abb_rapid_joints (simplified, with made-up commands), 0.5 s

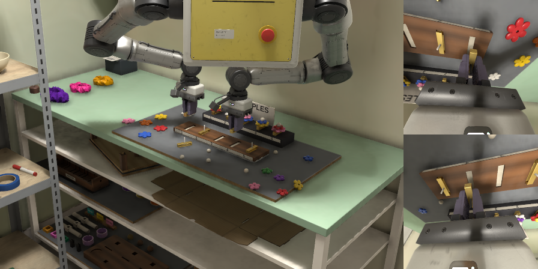R joints 45 21 -100 116 41 -88 140, 255 -15 101, -1 0 -100, 64 76 -1, 11. L joints 55 38 -96 107 54 -73 36, 394 147 102, 0 0 -100, 65 76 0, 11. Torso joints 510. Base. Camera -1465 89 836, 91 1 -41, 1 -100 1
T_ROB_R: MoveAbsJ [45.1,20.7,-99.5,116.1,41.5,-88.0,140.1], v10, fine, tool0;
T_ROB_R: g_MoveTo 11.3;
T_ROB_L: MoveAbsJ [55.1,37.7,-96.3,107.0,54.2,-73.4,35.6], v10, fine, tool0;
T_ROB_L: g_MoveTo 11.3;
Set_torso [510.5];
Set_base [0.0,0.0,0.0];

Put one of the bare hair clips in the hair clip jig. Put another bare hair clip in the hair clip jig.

T_ROB_R: MoveAbsJ [43.1,20.4,-100.8,111.3,39.1,-84.2,138.3], v80, fine, tool0;
T_ROB_R: g_MoveTo 0.3;
T_ROB_L: MoveAbsJ [52.4,36.0,-97.0,102.0,52.2,-70.2,34.2], v80, fine, tool0;
T_ROB_L: g_MoveTo 0.3;
Set_torso [511.3];
